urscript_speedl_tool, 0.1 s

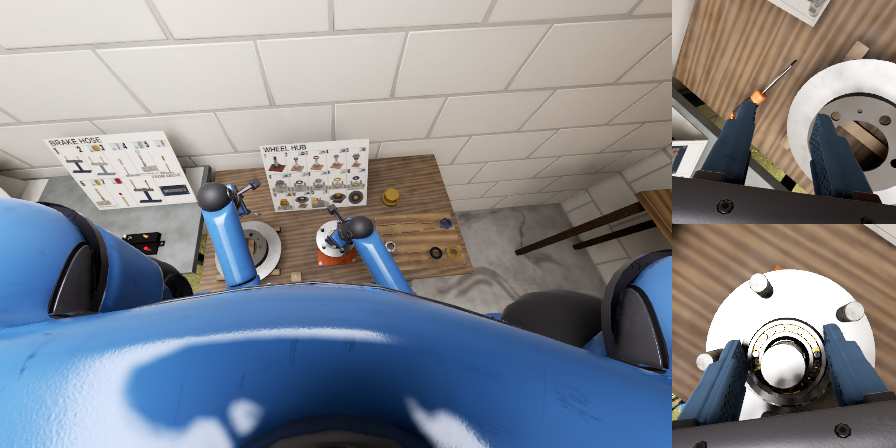R -5 786 300, -32 91 27, 64 0 77, 61. L -318 671 363, -12 91 40, 42 41 -81, 44. Base. Camera 917, 0 92 40, 100 0 0

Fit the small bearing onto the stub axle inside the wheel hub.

speedl(in_tool([0.000, 0.000, 0.000, 0.00, 0.00, 0.00]), a=5) # right
rq_move(56) # right
speedl(in_tool([0.000, 0.000, 0.000, 0.00, 0.00, 0.00]), a=5) # left
rq_move(135) # left
set_base([0.000, 0.000, 0.00])
